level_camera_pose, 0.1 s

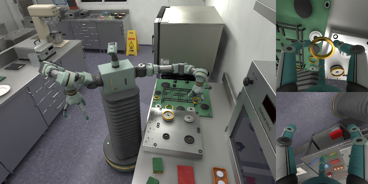R -402 728 790, 0 100 0, 94 0 35, 142, tips 0 -82 147, 71 41 147, -71 41 147. L 429 914 1091, 0 100 0, 47 0 -88, 66, tips 0 42 146, 36 -21 146, -35 -20 146. Base. Camera 1080, -3 60 80, 100 5 0
R400682447500600500594500535142t500500500i500500500m500500500 L607729523500600500547500412066t500500500i500500500m500500500 B500500500

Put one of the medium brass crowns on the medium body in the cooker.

L598731508500600500547500412051t500486497i481511495m517510495
